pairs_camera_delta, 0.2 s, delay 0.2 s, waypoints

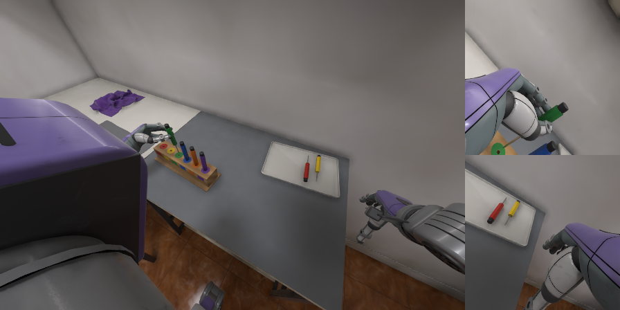R 344 165 405, 0 66 75, 57 -62 54, 96, tips 15 -12 123, 21 106 124, 4 106 125, -13 107 122. L -221 -73 532, 99 -2 10, 8 76 -64, 12, tips 15 -33 124, 24 -60 126, 6 -60 125, -10 -43 56. Base. Head 34 49. Camera 1328, 0 -66 -75

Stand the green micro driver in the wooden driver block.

R: position x=+0 y=+0 z=+0 | L: position x=+0 y=+2 z=+4 rotation rx=-1.0 ry=+0.0 rz=+0.0 grip=-12 thumb thumb_x=+2 thumb_y=-18 thumb_z=-6 index index_x=-2 index_y=+10 index_z=-4 middle middle_x=+0 middle_y=+6 middle_z=-3 ring ring_x=+0 ring_y=+1 ring_z=+0 | base forward=-1 left=+0 turn_left=+0.0 | head pan=-0.1 tilt=+0.0
